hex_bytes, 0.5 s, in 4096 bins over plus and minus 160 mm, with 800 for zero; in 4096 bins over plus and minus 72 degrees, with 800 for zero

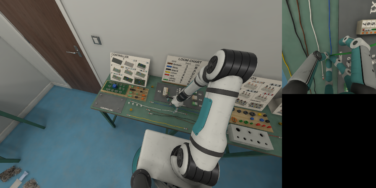R 293 846 437, -11 98 14, 94 5 33, 8, tips 0 -9 147, 53 -17 146, 6 8 147, -11 15 147, -61 -20 149. Base. Camera 1760, 0 83 55, 100 0 0

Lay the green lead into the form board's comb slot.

82C83C74B8017FF7F8F4A8008008008008008008008008008008008008468157ED800800800
